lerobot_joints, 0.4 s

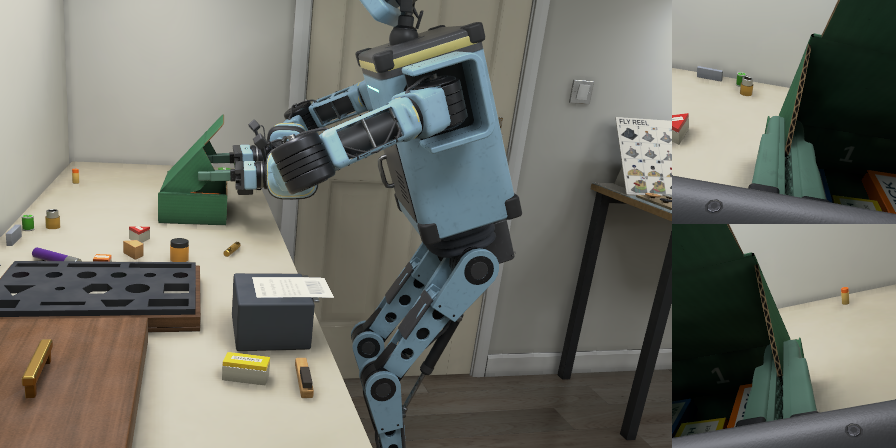R joints 83 38 -96 118 -29 -76 97, 560 -114 114, 99 11 -8, 12 -99 2, 2. L joints 91 29 -106 117 -23 -96 102, 543 104 116, 100 5 -7, 5 -100 -3, 2. Torso joints 448. Base. Camera 397 1507 434, -12 -95 -28, -99 10 9
{"right_j1.pos": 82.8, "right_j2.pos": 38.0, "right_j3.pos": -95.5, "right_j4.pos": 117.7, "right_j5.pos": -28.6, "right_j6.pos": -76.4, "right_j7.pos": 97.1, "right_grip.pos": 2, "left_j1.pos": 90.6, "left_j2.pos": 29.4, "left_j3.pos": -105.7, "left_j4.pos": 117.5, "left_j5.pos": -23.3, "left_j6.pos": -95.8, "left_j7.pos": 102.4, "left_grip.pos": 2, "t1.pos": 447.7, "forward.pos": 0.0, "left.pos": 0.0, "turn_left.pos": 0.0}

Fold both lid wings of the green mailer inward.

{"right_j1.pos": 82.8, "right_j2.pos": 38.3, "right_j3.pos": -95.4, "right_j4.pos": 118.0, "right_j5.pos": -28.5, "right_j6.pos": -76.1, "right_j7.pos": 97.3, "right_grip.pos": 0, "left_j1.pos": 90.1, "left_j2.pos": 29.4, "left_j3.pos": -105.5, "left_j4.pos": 118.6, "left_j5.pos": -23.4, "left_j6.pos": -96.9, "left_j7.pos": 101.3, "left_grip.pos": 19, "t1.pos": 447.6, "forward.pos": 0.2, "left.pos": 0.1, "turn_left.pos": 0.0}
